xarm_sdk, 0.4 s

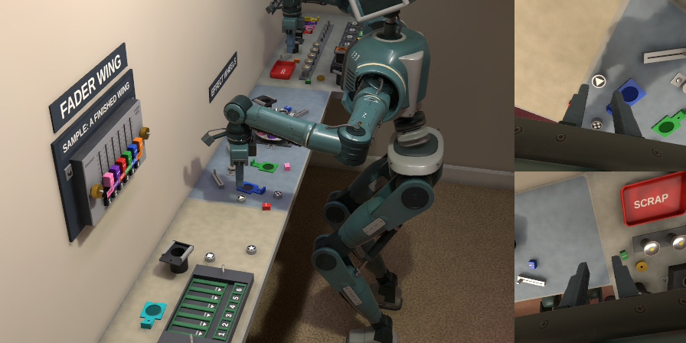R 383 -268 1018, -1 0 -100, 0 -100 0, 32. L 370 506 934, 0 0 -100, 25 -97 0, 32. Base. Camera -32 1954 1885, 20 -83 -53, -97 -24 0
right.set_servo_cartesian([382.9, -267.7, 1017.7, -180.0, 0.4, 0.1])
right.set_gripper_position(250)
left.set_servo_cartesian([370.3, 506.3, 934.1, 179.7, -0.2, 14.4])
left.set_gripper_position(250)
base.move(0.0, 0.0, 0.0)

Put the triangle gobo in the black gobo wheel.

right.set_servo_cartesian([383.1, -267.8, 1017.8, -180.0, 0.3, 0.1])
left.set_servo_cartesian([370.4, 506.2, 934.3, 179.7, -0.2, 19.4])
